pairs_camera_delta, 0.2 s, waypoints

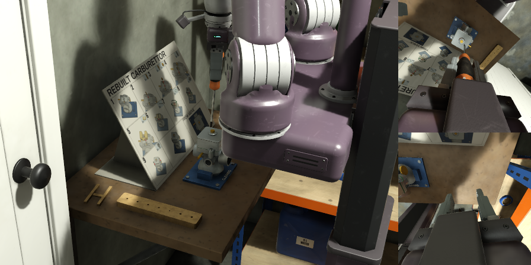R 120 -130 1659, -3 88 47, 18 -46 87, 50. L 42 -153 1404, -3 88 47, -5 47 -88, 33. Base. Camera 852, 3 -88 -48

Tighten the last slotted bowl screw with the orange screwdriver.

R: position x=+0 y=+0 z=+0 | L: position x=+1 y=-7 z=+13 rotation rx=+1.2 ry=-20.7 rz=-11.1 grip=-9 | base forward=+0 left=+0 turn_left=+0.0
